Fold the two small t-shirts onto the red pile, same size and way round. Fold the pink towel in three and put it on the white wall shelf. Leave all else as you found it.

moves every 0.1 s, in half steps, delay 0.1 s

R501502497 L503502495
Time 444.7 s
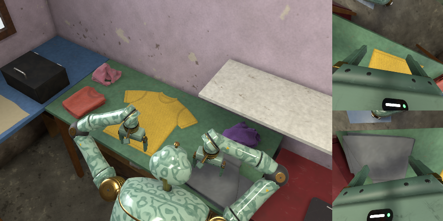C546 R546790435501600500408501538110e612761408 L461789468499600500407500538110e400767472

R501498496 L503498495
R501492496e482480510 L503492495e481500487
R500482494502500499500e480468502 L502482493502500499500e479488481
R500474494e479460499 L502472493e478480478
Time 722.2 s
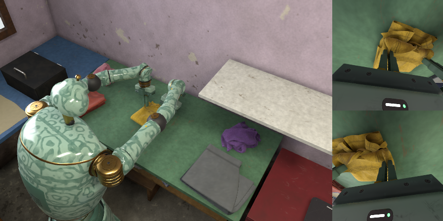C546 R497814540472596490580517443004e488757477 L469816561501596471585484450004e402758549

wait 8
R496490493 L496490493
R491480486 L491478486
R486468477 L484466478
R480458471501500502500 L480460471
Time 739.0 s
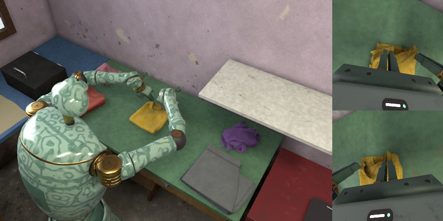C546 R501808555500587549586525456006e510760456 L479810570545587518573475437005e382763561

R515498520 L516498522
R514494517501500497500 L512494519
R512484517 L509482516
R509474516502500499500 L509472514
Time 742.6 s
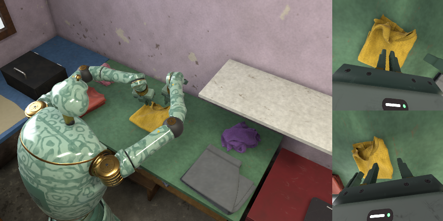C546 R505791539491599515583515447053e507743459 L475799547519596522594488468010e394748555

L510536491510488497500
L505544496
L502548499500500500500
L502550499
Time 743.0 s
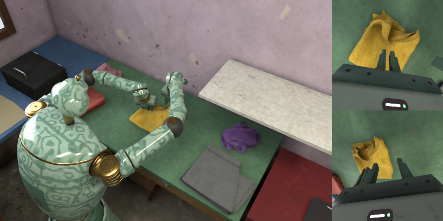C546 R505791539491599515583515447053e507743459 L477808545519594528596489474010e398752552

L502540499
L500526500
L498512501
hold
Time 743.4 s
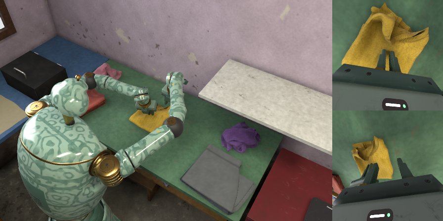C546 R505791539491599515583515447053e507743459 L477816545519594528596489474010e398757552

hold
L499500498
hold
hold
hold
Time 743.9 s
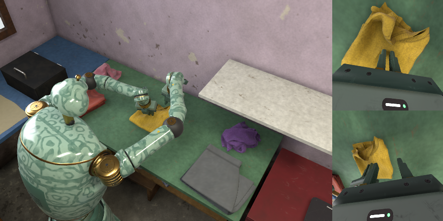C546 R505791539491599515583515447053e507743458 L477816545519594528596489474010e398758552

L501498508
L504496520
L505496530
L508496537
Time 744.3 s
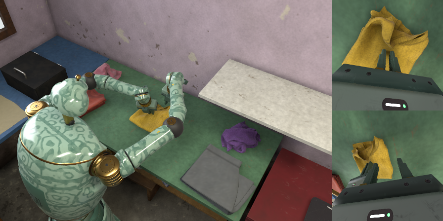C546 R505791539491599515583515447053e507743459 L478816548519594528596489474010e398758552

L507496540
L507496540
L507494540502498499500
L509492539
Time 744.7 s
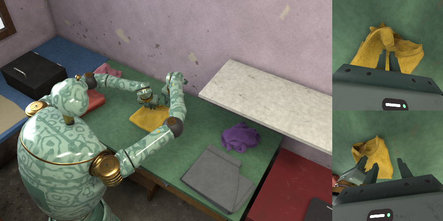C546 R505791539491599515583515447053e507743459 L480815558518594528596489474010e398758552

L509490539
L507490540
L509494539
L511496541
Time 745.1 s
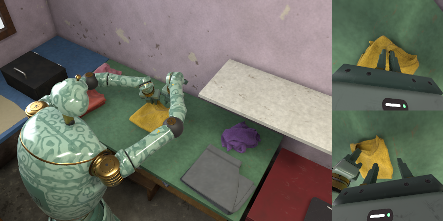C546 R505791539491599515583515447053e507743458 L481814567518594529596489475010e399757551

L512500544
L514502548501500497500
L512504544
L509504539
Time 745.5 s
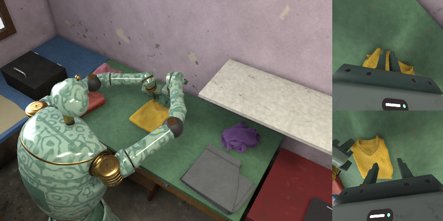C546 R505791539491599515583515447053e507743459 L484815577519594529596489475010e402758548

L502498525
L493490511
L485476505
L480462504
